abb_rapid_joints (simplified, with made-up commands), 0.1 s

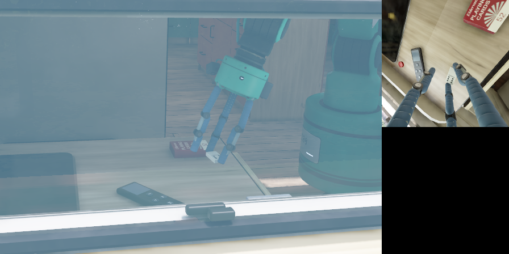R joints -46 18 22 86 -22 37 -98, 651 549 77, 38 7 -92, -31 -93 -20, 56. Torso joints 43. Camera 960 1654 519, -22 -92 -32, -97 22 4
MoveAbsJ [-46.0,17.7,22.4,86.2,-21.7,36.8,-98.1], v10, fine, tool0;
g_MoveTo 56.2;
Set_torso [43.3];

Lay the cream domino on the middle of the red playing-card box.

MoveAbsJ [-43.0,14.2,23.6,90.0,-22.8,36.2,-96.1], v400, fine, tool0;
g_MoveTo 52.4;
